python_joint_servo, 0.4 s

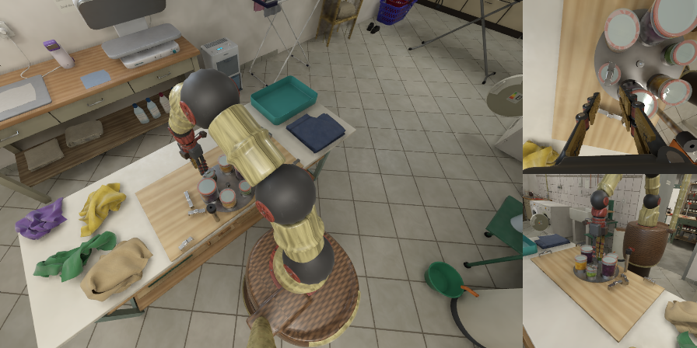R joints -6 28 28 84 0 40 -103, 645 68 176, 0 0 -100, -94 -33 0, 40. Torso joints 327. Camera 34 152 1003, 42 -31 -85, -59 -80 0
arm.servo_j([-0.109, 0.495, 0.480, 1.466, 0.002, 0.697, -1.799])
arm.gripper.move(0.040)
torso.move(0.327)

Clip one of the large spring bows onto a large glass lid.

arm.servo_j([-0.162, 0.481, 0.487, 1.480, -0.005, 0.691, -2.025])
